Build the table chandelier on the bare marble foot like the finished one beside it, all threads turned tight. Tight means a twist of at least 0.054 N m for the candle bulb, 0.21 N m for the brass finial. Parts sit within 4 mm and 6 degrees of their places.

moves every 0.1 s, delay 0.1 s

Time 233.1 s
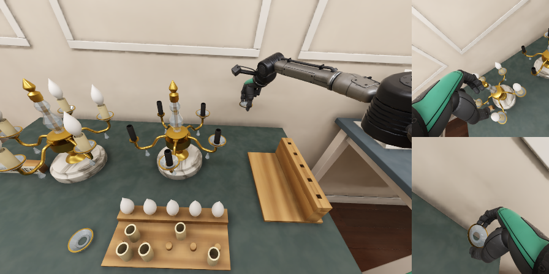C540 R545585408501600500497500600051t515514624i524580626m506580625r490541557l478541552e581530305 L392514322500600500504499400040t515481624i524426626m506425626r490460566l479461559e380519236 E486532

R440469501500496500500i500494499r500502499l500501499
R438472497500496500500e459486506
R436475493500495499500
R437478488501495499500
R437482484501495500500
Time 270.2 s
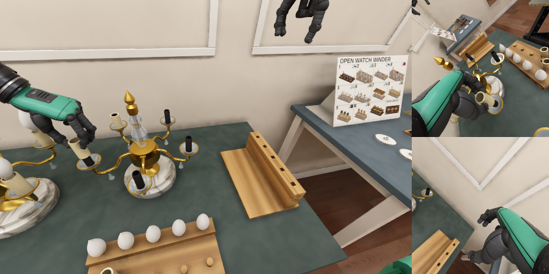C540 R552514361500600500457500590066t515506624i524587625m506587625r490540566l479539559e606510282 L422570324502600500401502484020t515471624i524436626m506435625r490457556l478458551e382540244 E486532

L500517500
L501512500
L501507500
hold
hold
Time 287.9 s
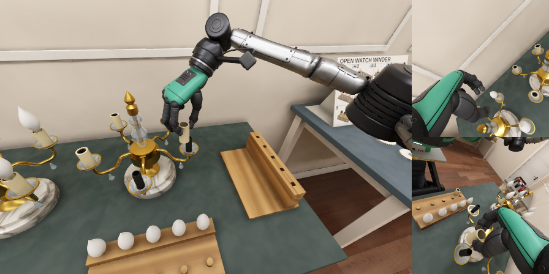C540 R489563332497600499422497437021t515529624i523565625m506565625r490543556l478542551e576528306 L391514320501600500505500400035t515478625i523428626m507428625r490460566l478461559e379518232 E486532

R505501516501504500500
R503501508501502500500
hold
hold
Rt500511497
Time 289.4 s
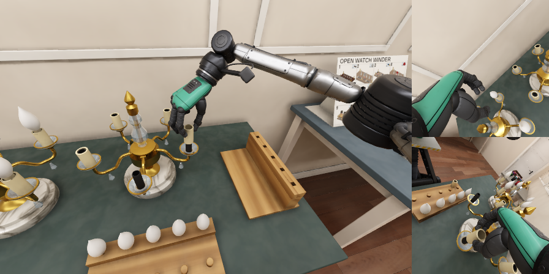C540 R491571340496600500418497443021t515529624i523565625m506565625r490543556l478542551e577532307 L391514320501600500505500400035t515478625i523428626m507428625r490460566l478461559e379518232 E486532

R500519500
R500514500
R500510499
hold
hold
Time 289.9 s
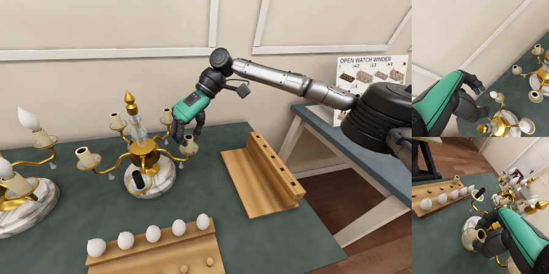C540 R491580339496600500418497443021t515529624i523565625m506565625r490543556l478542551e577535306 L391514320501600500505500400035t515478625i523428626m507428625r490460566l478461559e379518232 E486532

R500500500
hold
Rt500508498i500495499m500496499
R500500500500499500500t500503500i500498500m500499500
R500500500500498500500t500499500i500501500m500501500
R500500500500497500500t500499500i500502500m500501500
R500499500500497500500t500499500i500502500m500502500
R500491500t500498500i500502500m500503500
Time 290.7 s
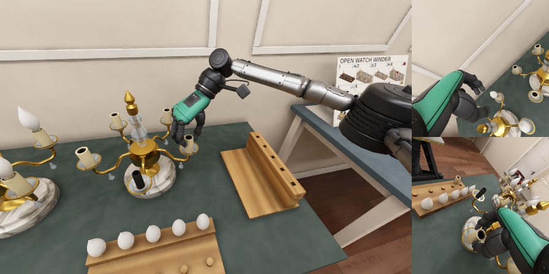C540 R491580340496600500419497441024t515527624i524566625m506566625r490543556l478542551e576535307 L391514320501600500505500400035t515478625i523428626m507428625r490460566l478461559e379518232 E486532

R500481497t500494500i500505500m500506500r500499501l500499501
R501476484t500493500i500507500m500507500r500499502l500500503
R501479467500500499500t500494500i500506500r500498506l500499504e518489493
R500493450r500499504l501498506e523493491
R497507440500499499500r500499507e522499491
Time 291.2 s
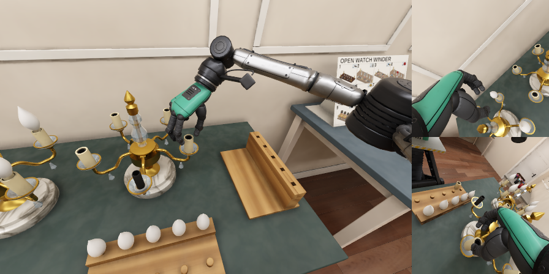C540 R491572333497600500420498440039t515520624i524574625m506574625r490542559l478541554e579532305 L391514320501600500505500400035t515478625i523428626m507428625r490460566l478461559e379518232 E486532

R493518436r500499505l500500502e517505493
R488522438499499499500r500499503l500500501e509506496
R484525440r500500501l501500501e500506500
R480527441499499500500r500500501e491505504
R476529443
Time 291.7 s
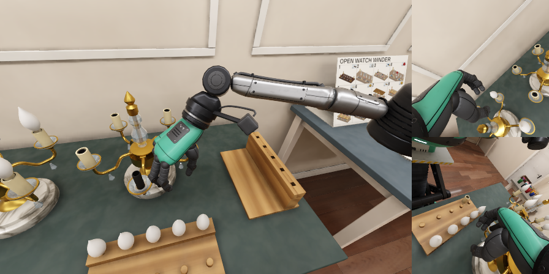C540 R486580303499600500421499439041t515519624i524575625m506575625r490540565l478540558e586533303 L391514320501600500505500400035t515478625i523428626m507428625r490460566l478461559e379518232 E486532

R471529447500499500500l500499501
R467529450
R464530452499499500500e454506512
R461530454499499500500
R459529459500499500500
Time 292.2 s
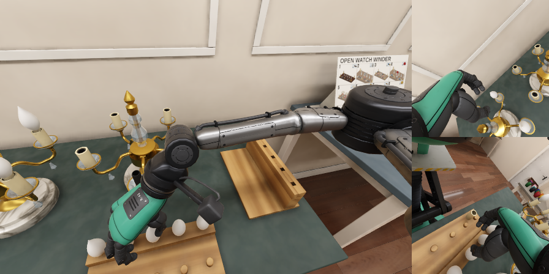C540 R471595275500600500422499438041t515519624i524575625m506575625r490540566l479539560e570536308 L391514320501600500505500400035t515478625i523428626m507428625r490460566l478461559e379518232 E486532

R464525466
R470519475500500500500
R478513484
R486508490
R493504496
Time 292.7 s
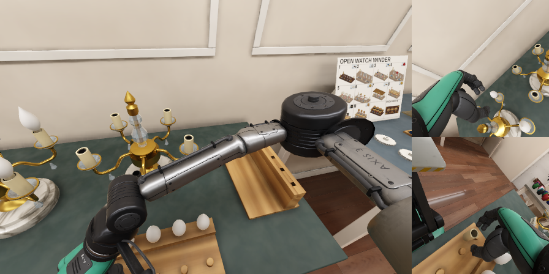C540 R455607259501600499422500437041t515519624i524575625m506575625r490540566l479539560e547542309 L391514320501600500505500400035t515478625i523428626m507428625r490460566l478461559e379518232 E486532

hold
hold
hold
hold
R500506499501500500500t500502500i500498500m500498500
R501513499t500503500i500499500m500499500e498501500
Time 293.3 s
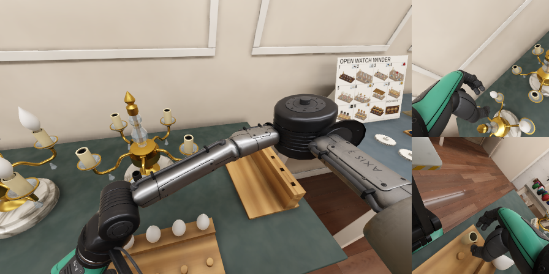C540 R453608258500600499422500437041t515519624i524575625m506575625r490540566l479539560e545542309 L391514320501600500505500400035t515478625i523428626m507428625r490460566l478461559e379518232 E486532

R501517499t501507499i499497499m500497499r500500498l500501498
R500516500t501500500i499500500m501500500r500501500l501500500
R500513500t500503500i500498500m500498500r500500499l501500500
R500509501t500499501i501500501m500499501r500500501l500500501
R500505500t500502500m500499500
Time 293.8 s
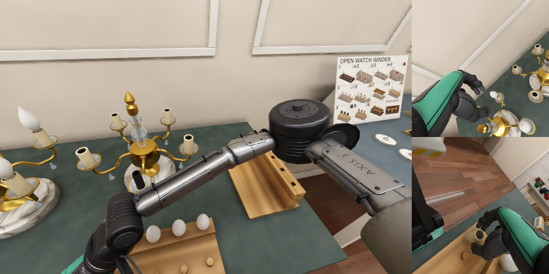C540 R453616258500600500422500437034t515523624i523572625m506572625r490540565l479539559e544545309 L391514320501600500505500400035t515478625i523428626m507428625r490460566l478461559e379518232 E486532

Rt500507498i500497499m500496499r500500499l500500499
Rt500499500i500499500m500499500r499500500l501500500
Rm500501501r500500501
Rt500499501i500499500m500499500r500500501l500500501
R501499500t500503500i500495500m500495500
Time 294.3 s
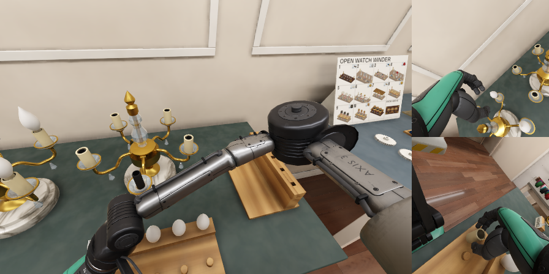C540 R453617258500600500422500437033t515523624i524571625m506571625r490540566l479539559e544546309 L391514320501600500505500400035t515478625i523428626m507428625r490460566l478461559e379518232 E486532

Rt500504500i500495500
Rt500504500i500495500m500496500
Rt500504500i500495500m500495500
Rt500501500i500499500m500499500
Rt500506498i499498499m500498499r500500498l500500499
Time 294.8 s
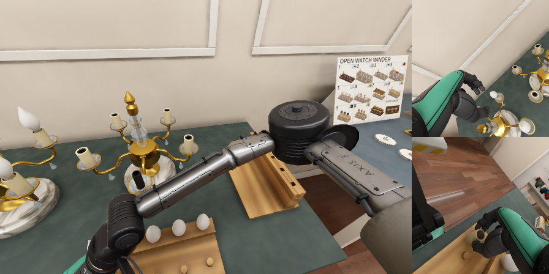C540 R453616258500600500422500437023t515527625i524565626m506565626r490540566l479539560e544546309 L391514320501600500505500400035t515478625i523428626m507428625r490460566l478461559e379518232 E486532

Rt501511497i499496499m500496498r500500497l501500497
Rt501512497i499495499m500495498r500500497
Rt501512497i499493498m500493498r500500497l501501497
Rr500500497
Rr500500497l500500498
